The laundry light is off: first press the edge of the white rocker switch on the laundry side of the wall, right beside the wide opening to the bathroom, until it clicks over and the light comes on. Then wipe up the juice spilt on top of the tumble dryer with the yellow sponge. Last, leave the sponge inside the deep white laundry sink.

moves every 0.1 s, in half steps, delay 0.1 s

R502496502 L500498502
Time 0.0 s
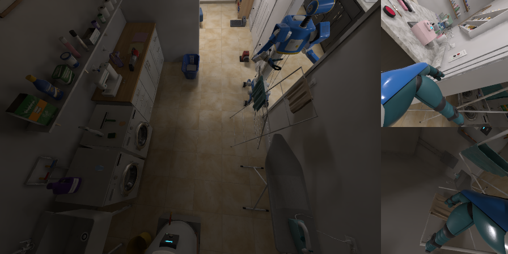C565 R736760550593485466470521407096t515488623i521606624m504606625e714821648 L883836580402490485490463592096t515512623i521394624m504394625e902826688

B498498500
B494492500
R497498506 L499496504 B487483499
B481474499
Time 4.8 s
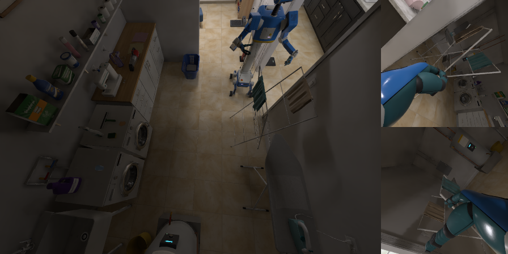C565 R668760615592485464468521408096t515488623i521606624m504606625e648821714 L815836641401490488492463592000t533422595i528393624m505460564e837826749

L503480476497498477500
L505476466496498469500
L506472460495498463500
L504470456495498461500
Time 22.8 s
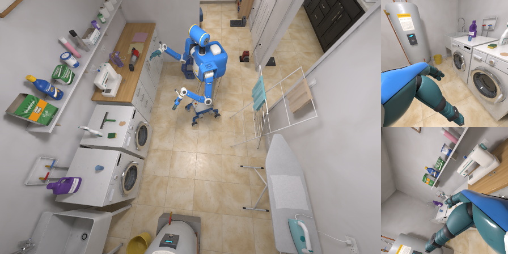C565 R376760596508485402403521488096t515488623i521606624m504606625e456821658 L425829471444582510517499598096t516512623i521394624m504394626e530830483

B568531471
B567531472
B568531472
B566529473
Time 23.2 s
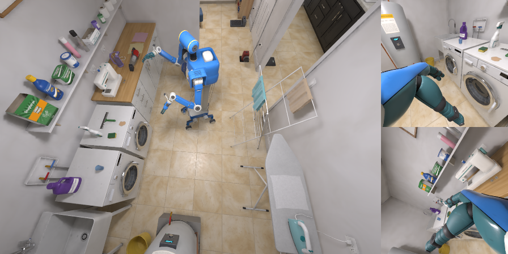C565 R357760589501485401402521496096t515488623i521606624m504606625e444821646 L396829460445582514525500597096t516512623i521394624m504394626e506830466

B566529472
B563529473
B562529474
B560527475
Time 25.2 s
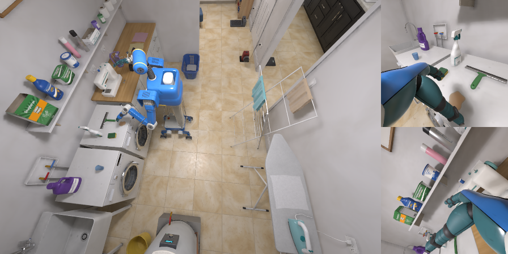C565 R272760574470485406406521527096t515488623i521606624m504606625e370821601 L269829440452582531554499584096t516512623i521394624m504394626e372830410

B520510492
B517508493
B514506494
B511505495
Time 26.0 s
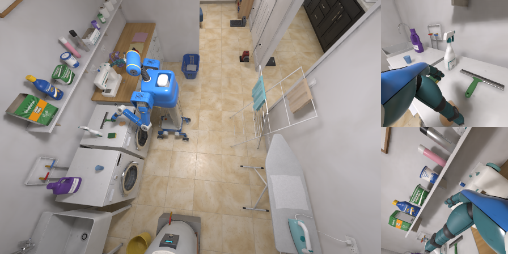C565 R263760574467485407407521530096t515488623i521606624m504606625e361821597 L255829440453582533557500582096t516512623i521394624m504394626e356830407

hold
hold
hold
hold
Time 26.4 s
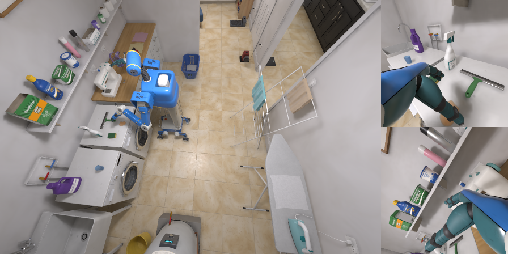C565 R263760574467485407407521530096t515488623i521606624m504606625e361821597 L255829440453582533557500582096t516512623i521394624m504394626e356830407

hold
hold
L495500479500490500500t499496501i500508501m500505499
L484506457500480500500
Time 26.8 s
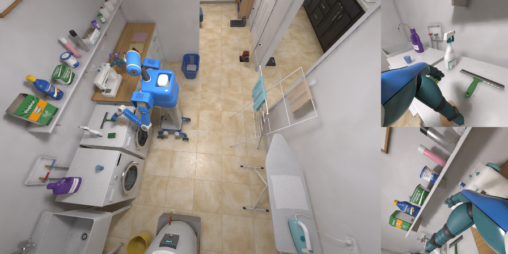C565 R263760574467485407407521530096t515488623i521606624m504606625e361821597 L255829439453582531555500584096t515511623i521397624m504395626e355830407

L475510436500472502500t500492501i500506501m500504500
L469512421500466502500t500497501i500502501
L466514414500462502500t500492501i500505501m500503500e479496503
L466514414500462502500t500498500i500501500m500504500e471494502
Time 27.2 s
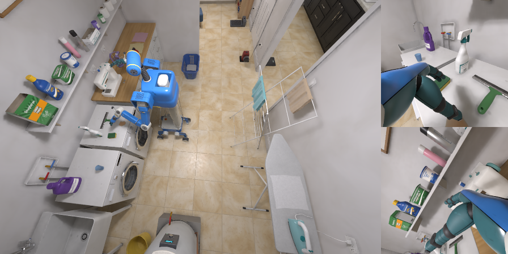C565 R263760574467485407407521530096t515488623i521606624m504606625e361821597 L248832423446582520534500594088t515504625i521404626m504400625e353830408

L466512414500462502500t500493501i500504500m500502500e469494504
L465512416500462502500t500503499i500498499e464494509
L465514416500460502500t500502499i500497500m500501500e460492509
L465520418500462502500t500503499
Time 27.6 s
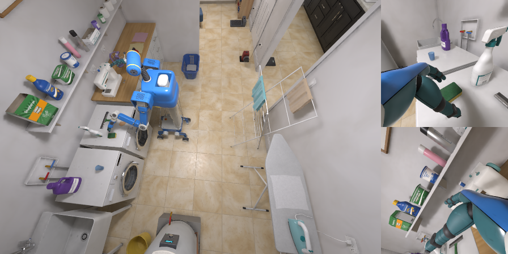C565 R263760574467485407407521530096t515488623i521606624m504606625e361821597 L240836405442581505508500600085t515503625i521404625m504402625e346829409

L465536430500468502500i500499500
L465552445500476500500
L472554468500486500500
L484546488
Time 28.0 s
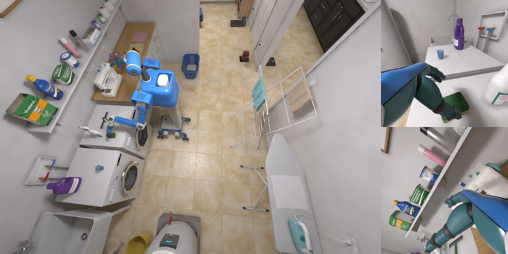C565 R263760574467485407407521530096t515488623i521606624m504606625e361821597 L234844394442581495491499600085t515503624i521403625m504403625e341827411

L494526499
hold
L502498500
hold
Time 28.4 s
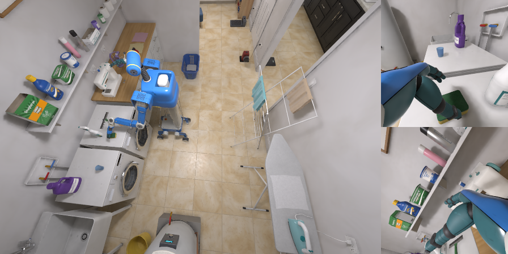C565 R263760574467485407407521530096t515488623i521606624m504606625e361821597 L232849393442581494490499599085t515503624i521403625m504403625e339828413

hold
L504512501498504500500
L504528501498506500500
L504542501e511502495
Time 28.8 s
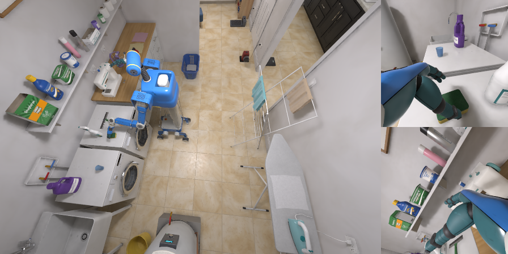C565 R263760574467485407407521530096t515488623i521606624m504606625e361821597 L232852393442581495492500600085t515503624i521403625m504403625e341828413

L500546500500502500500
L498544498
L496536499
L496532499
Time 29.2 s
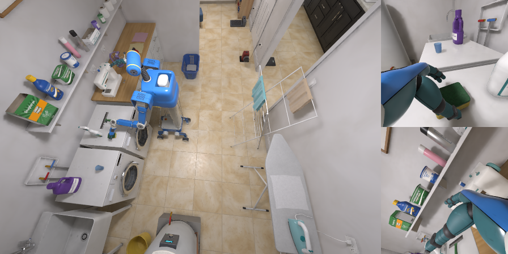C565 R263760574467485407407521530096t515488623i521606624m504606625e361821597 L232861393442581495493501600085t515503624i521403625m504403625e341828413

L496528499
L500516500
hold
hold
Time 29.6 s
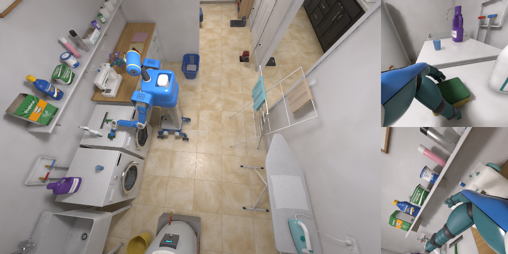C565 R263760574467485407407521530096t515488623i521606624m504606625e361821597 L231865393442581495493500600085t515503624i521403625m504403625e341829414

Lt500494500i500506500m500506500
Lt500488500i500512500m500512500
Lt500488500i500512500m500512500
Lt500489500i500512500m500512500
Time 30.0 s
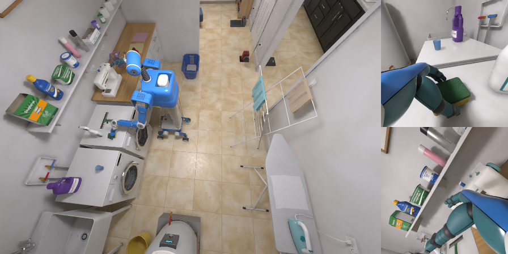C565 R263760574467485407407521530096t515488623i521606624m504606625e361821597 L231865393442581495493500600068t515495625i521412625m504411625e341829414

Lt500489500i500512500m500512500
Lt500490500i500512500m500512500
Lt500490500i500512500m500512500
Lt500495499i500504499m500502499
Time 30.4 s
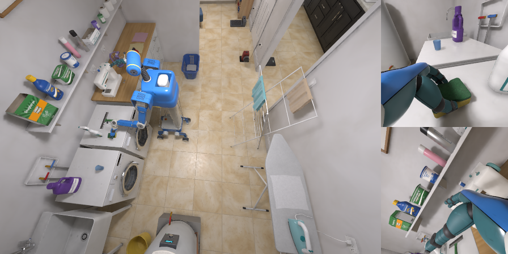C565 R263760574467485407407521530096t515488623i521606624m504606625e361821597 L231865393442581495493501600046t516486625i521426626m504425626e341829414

Lt501479496i499513497m500507497
Lt502466491i499521494m500512496
Lt502464489i499523493m500514496
Lt502470490i500520494m500514497
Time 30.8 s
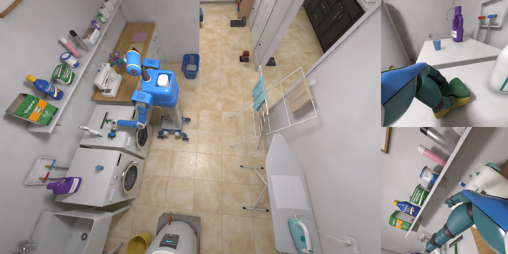C565 R263760574467485407407521530096t515488623i521606624m504606625e361821597 L231865393442581495493501600021t517470622i520437623m504431624e341829414

Li500517494m500512497
Lt501481494i500514496m500510498
Lt499489497i499508498m500509499
Lt498495499i499504500m500507499
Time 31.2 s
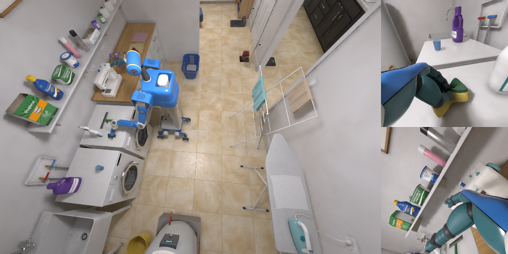C565 R263760574467485407407521530096t515488623i521606624m504606625e361821597 L231865393442581495493501600010t518464622i521443623m504435625e341829414

Lt498498500i500503500m500507499
L502502500t498500500i500501500m500506499
L506488503t498499500i500501500m500506499
L513472510502500498500t498497500i500501500
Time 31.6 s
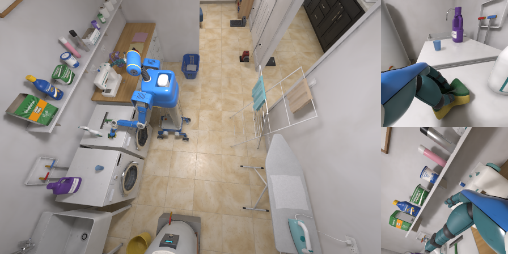C565 R263760574467485407407521530096t515488623i521606624m504606625e361821597 L231864394442581495493501600021t517474624i521440625m504435626e341829414

L527462524t499496499i500501500m500505498
L541460536m500505499
L556472546t499494499e540514506
L563486551i500502500m500504499
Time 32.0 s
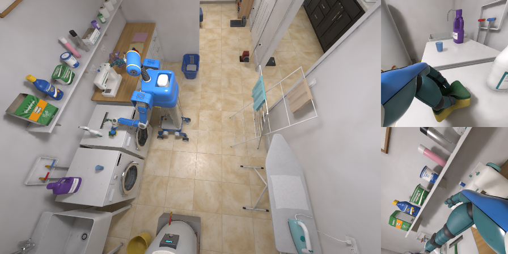C565 R263760574467485407407521530096t515488623i521606624m504606625e361821597 L237858399442582496493500600026t516478625i521438625m504435627e345830415

L565498556t499493499
L563502557
L559506551
L552514546
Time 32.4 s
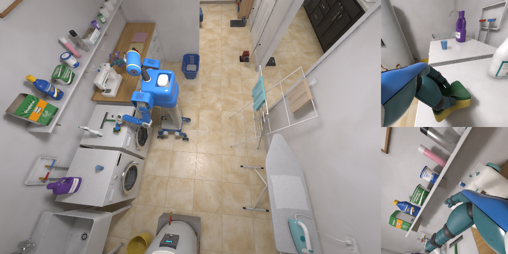C565 R263760574467485407407521530096t515488623i521606624m504606625e361821597 L251858412442581496493500600028t516479625i521437626m504434627e357835419

L542524534t500493499e533508511
L529532524
L518536515
L515538510
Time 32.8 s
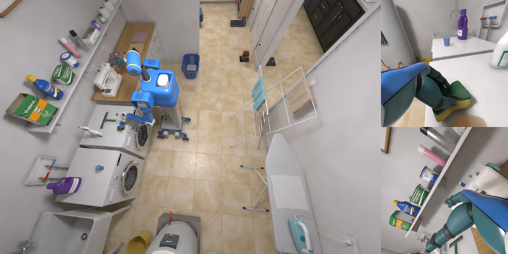C565 R263760574467484407407521530096t515488623i521606624m504606625e361821597 L258864417442581496493500600029t516480625i521437626m504434627e363836421

L509524505
L506514503i500503499
hold
hold
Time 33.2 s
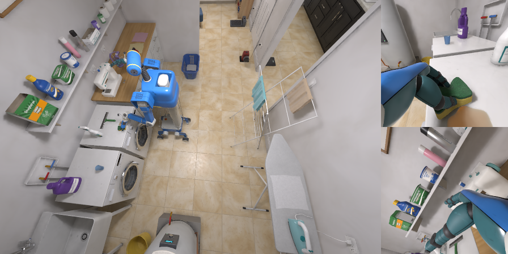C565 R263760574467484407407521530096t515488623i521606624m504606625e361821597 L259866418441581496493500600030t518480625i522436626m504434627e365836422

hold
L502504514501502496500
L499500532
L497500550e480502515
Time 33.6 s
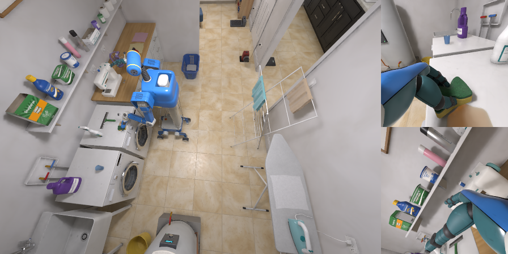C565 R263760574467485407407521530096t515488623i521606624m504606625e361821597 L259866420442582496493500600030t518480625i522435626m504434627e365836422

L495502562502500498500e471498504
L496504568t498492499e470498510
L496502568e473500522
L496502570e467498518
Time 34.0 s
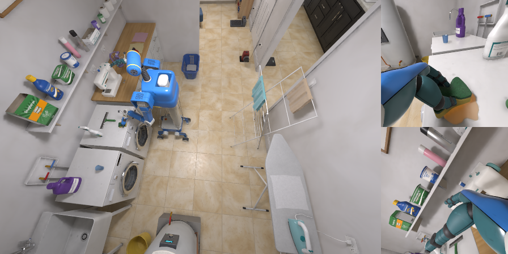C565 R263760574467485407407521530096t515488623i521606624m504606625e361821597 L258866433443582496493500600030t517480625i522435626m504434627e359836426

L494504570e463496517
L493504566e468498528
L487504561e471500536
L468502538
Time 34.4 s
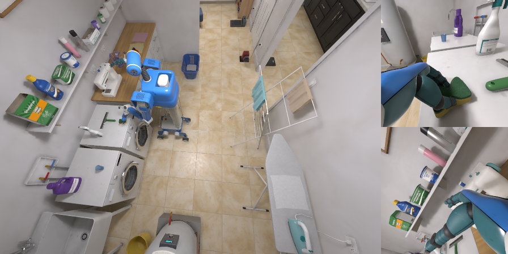C565 R263760574467485407407521530096t515488623i521606624m504606625e361821597 L256866446443582496493500600030t517480625i522435626m504433627e353836431

L454502510
L463504473
L481504447
L498504429
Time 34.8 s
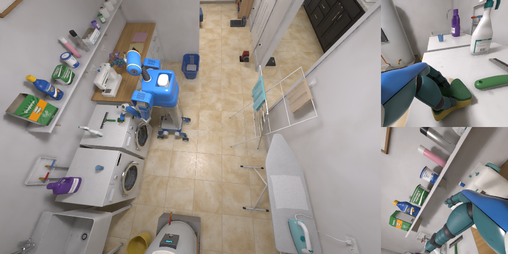C565 R263760575467484407407521530096t515488623i521606624m504606625e361821597 L250866444443582496493500600030t516481626i522437626m504435626e348835431

L503504424
L507504424
L507500424
L506488426
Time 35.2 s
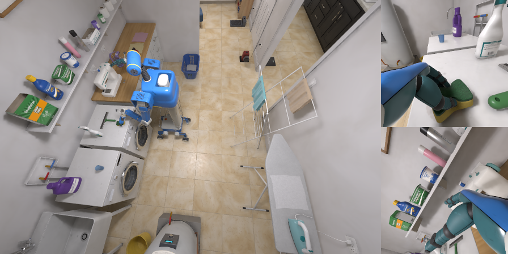C565 R263760574467484407407521530096t515488623i521606624m504606625e361821597 L251866430443582497494499600031t517482626i522437626m504435626e352835423

L504472428
L502448432500502498500
L497426437505508497500
L489412446509516493500
